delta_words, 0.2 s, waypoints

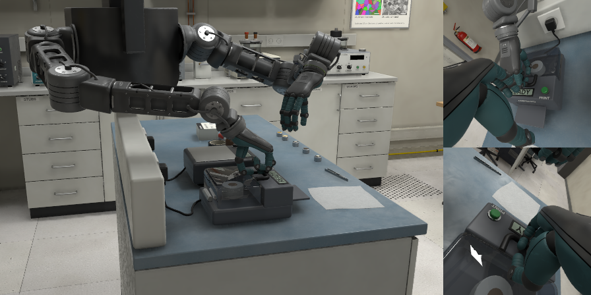R 86 409 1172, 1 100 -1, 97 -1 23, 1, tips 18 36 104, 18 60 105, 6 44 71, -10 40 64. L 197 293 1277, -1 100 -2, 64 2 77, 69, tips 15 -5 125, 21 -89 126, 4 -89 126, -12 -89 122. Base. Camera 494, 0 27 96, 100 0 0

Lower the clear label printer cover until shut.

R left 2 up 2 away 2 tipleft 1 open 4t500494503i499505503m500500501r500500501 L left 1 open 1t500500500i500500500m500500500r500500500 B500500500
